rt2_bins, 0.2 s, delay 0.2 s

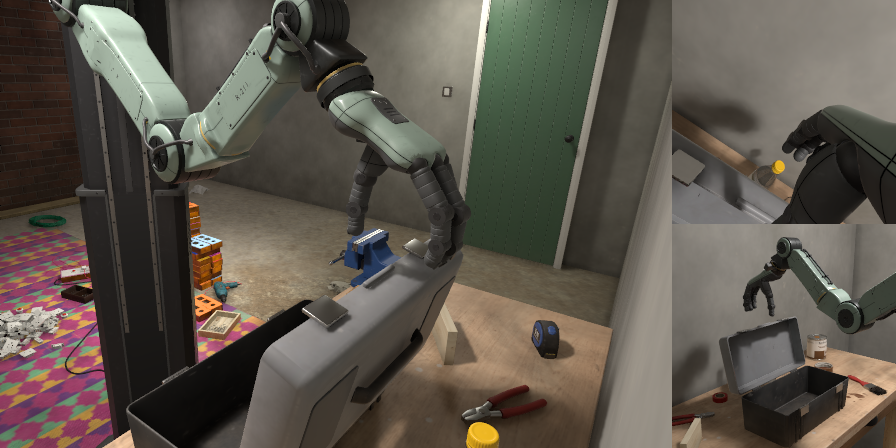R 650 488 386, 0 0 -100, 72 69 0, 100, tips 20 -4 149, 27 115 150, 5 116 150, -16 117 145. Camera 1130 321 567, -93 18 -32, 18 98 4

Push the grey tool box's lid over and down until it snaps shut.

0 128 128 128 128 128 128 33 128 128 128 128 128 128 128 128 128 128 128 128
